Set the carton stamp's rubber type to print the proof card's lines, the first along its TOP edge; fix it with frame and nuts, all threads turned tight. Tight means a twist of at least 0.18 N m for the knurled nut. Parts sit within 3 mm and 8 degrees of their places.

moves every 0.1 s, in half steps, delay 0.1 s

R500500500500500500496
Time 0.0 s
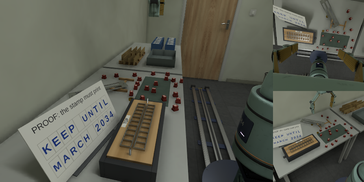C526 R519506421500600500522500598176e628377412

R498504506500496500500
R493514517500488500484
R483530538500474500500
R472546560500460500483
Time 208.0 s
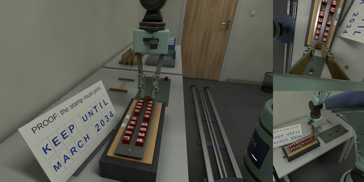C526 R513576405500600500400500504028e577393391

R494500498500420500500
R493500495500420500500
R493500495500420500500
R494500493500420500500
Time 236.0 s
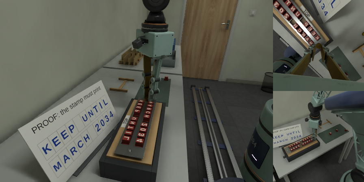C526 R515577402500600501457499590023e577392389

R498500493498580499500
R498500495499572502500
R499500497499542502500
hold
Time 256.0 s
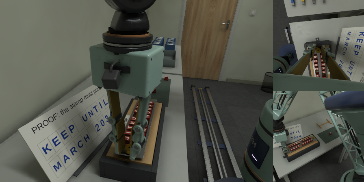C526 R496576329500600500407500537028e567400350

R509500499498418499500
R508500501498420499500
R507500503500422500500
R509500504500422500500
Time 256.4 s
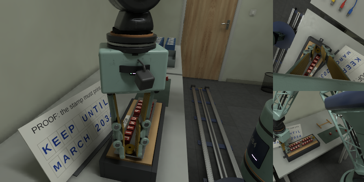C526 R498576329500600500403500476028e568399350

R509500505500422500500
R507500505500422500500
R504500506500420500500
R501500509500420500500
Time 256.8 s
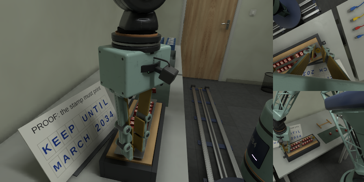C526 R499576329500600500434500425028e569398350

R501500509500430500493
R500500504500458500500
hold
R498500499500500500492
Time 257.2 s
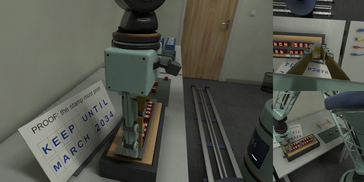C526 R499576331500600500470499404025e569398351

R498500499500508500500
R497500497500538500500
R496500494500568500504
R496500494500578500500
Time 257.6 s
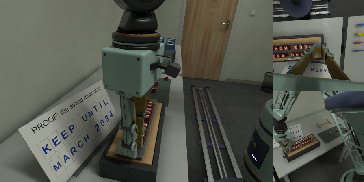C526 R499576331500600500452500412025e569398351

R493500495500580500500
R493500495500578500500
R493500497500578500500
R493500497499578502500
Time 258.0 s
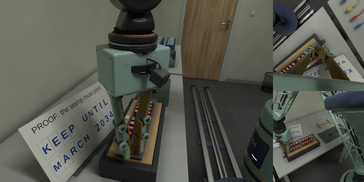C526 R498576329501600501411501455025e568399350

R492500499499580502500
R494500500499580502500
R493500502499578502500
R493500502499578502500
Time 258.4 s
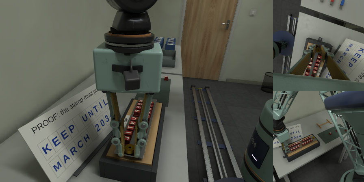C526 R497576329500600500401500514025e567399350

R492500503500580500500
R494500504502582501500
R494500504502582501500
R496500505501582503500
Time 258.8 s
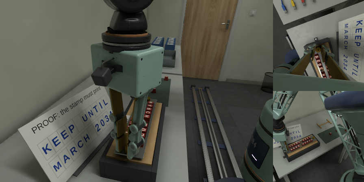C526 R495576330500600500427500569025e567400350

R496500505499580502500
R498500506502580501500
R497500507503582499500
R498500506500580500500
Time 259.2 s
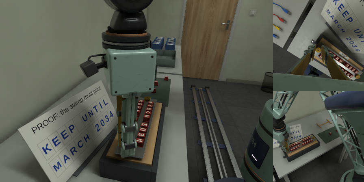C526 R495576331500600500481500598025e567400351

R499500504499554502500
R499500502500520500500
hold
R500500500500500500500
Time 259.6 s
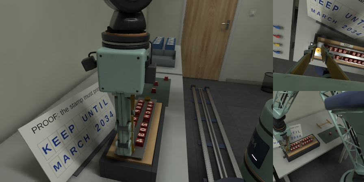C526 R494576332500600500513500599025e566400352

hold
R500500500502500501510
R498500499501500498503
R498500499498498499500
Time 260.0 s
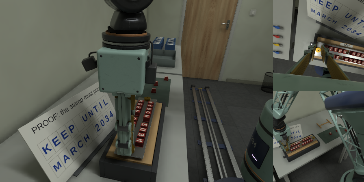C526 R494576332500600501513499599025e566400351

R497500497500472500500
R498500493500438500500
R497500490500422500500
R500500494500418500500
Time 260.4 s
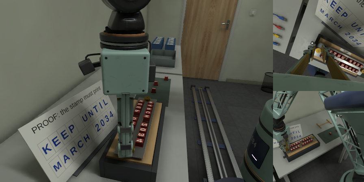C526 R494576331500600500483500598028e566400351

R503500493500418500500
R505500491500418500500
R507500492500418500500
R508500495500418500500
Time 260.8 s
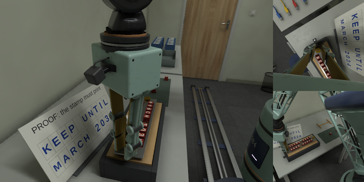C526 R495576329500600500428500569028e566400350

R508500497500418500500
R508500497498418499500
R507500498498418499500
R508500501500420500500
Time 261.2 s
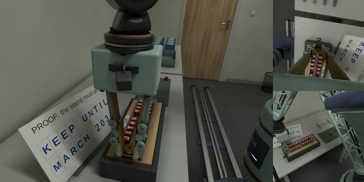C526 R496576328500600500401500514028e567399350

R510500502500422500500
R508500501500422500500
R507500503500422500500
R509500505500420500500
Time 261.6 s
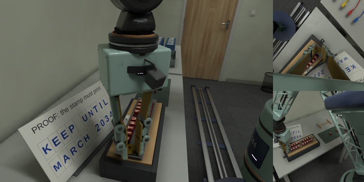C526 R498576329500600500411500455028e568399350

R506500507500420500500
R503500508500422500500
R501500509501422498492
R499500508501442498500
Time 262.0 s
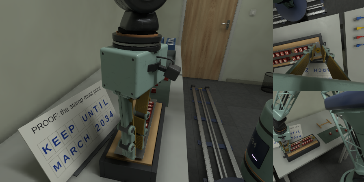C526 R499576330500600500452500412028e569398351

R499500502500474500500
R500500500
hold
R499500497500522500493
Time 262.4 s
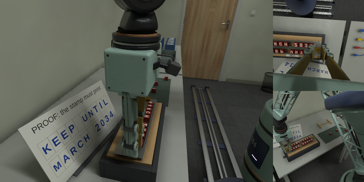C526 R499576331500600500470500404025e569398351

R498500495500554500500
R496500494500574500504
R495500496498580499500
R493500495498580499500
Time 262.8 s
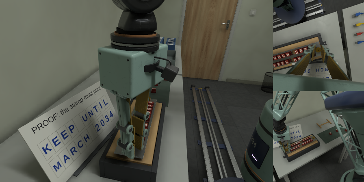C526 R499576330500600500434500425025e569398350

R493500495499578502500
R493500497501578503500
R493500497499578502500
R492500499497580501500
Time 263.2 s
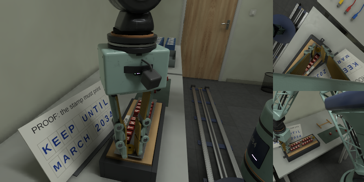C526 R498576329500600501403500476025e568399350

R494500500499580502500
R493500502501578503500
R493500502502578501500
R492500503500580500500
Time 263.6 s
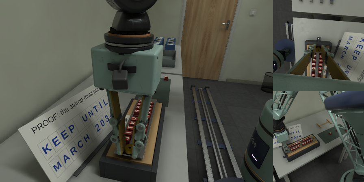C526 R496576329500600500407500536025e567399350

R494500504499582502500
R494500504499582502500
R496500505499582502500
R495500507502582501500
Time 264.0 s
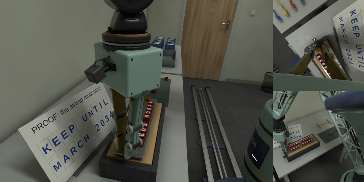C526 R495576330500600500445500584024e566400351

R497500507502582501500
R500500506500582500500
R500500506500568500500
R499500502502536501500
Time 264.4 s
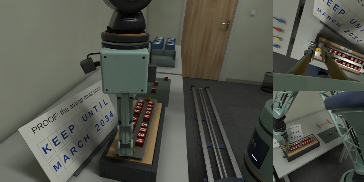C526 R494576332500600500504500600023e566400351

hold
R500500500
hold
R500500500500500500510
R500500500500500500504
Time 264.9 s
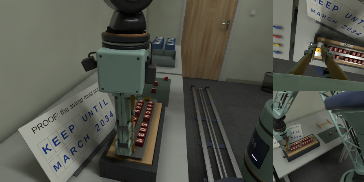C526 R494576332500600500513500599023e566400351

hold
hold
R499500497500486500500
R498500495500454500500
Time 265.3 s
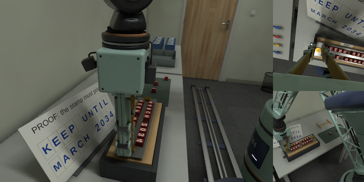C526 R494576332500600500513500599028e566400351

R497500492500428500500
R498500493500418500500
R501500492500418500500
R504500491500418500500
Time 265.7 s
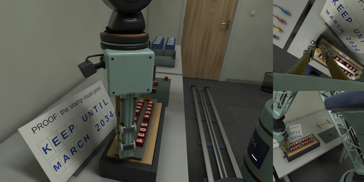C526 R494576331500600500467500594028e566400351

R505500491500418500500
R508500495500418500500
R508500497500418500500
R508500497500418500500
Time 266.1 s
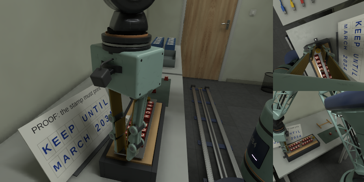C526 R495576329500600500418499557028e567400350

R508500497500418500500
R509500499500420500500
R508500501500422500500
R510500502501422498500
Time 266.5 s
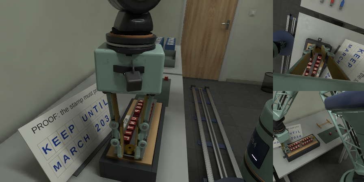C526 R497576328499600500400499498028e568399350

R509500504501420498500
R507500505498420499500
R507500505498422499500
R504500506500422500500
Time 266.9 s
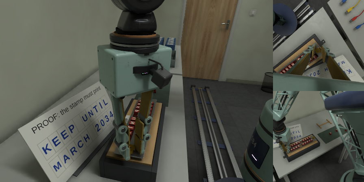C526 R499576329500600500419500441028e569398350

R501500509500420500500
R498500510500428500492
R500500506500458500500
hold
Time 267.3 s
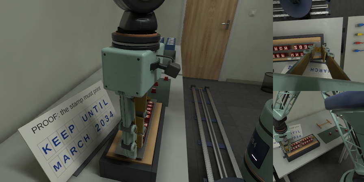C526 R499576331500600499465499406027e569398351

hold
R501500498501508498500
R500500496500538500492
R498500495500566500500
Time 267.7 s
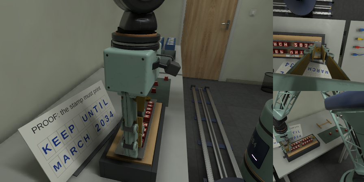C526 R499576331500600500468500405025e569398351

R496500494500578500500
R494500493500580500500
R494500493500580500500
R493500495500578500500
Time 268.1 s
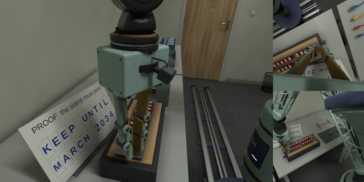C526 R499576330500600500423500436025e568399350

R493500497497578501500
R493500497497578501500
R492500499499580502500
R492500499501578503500
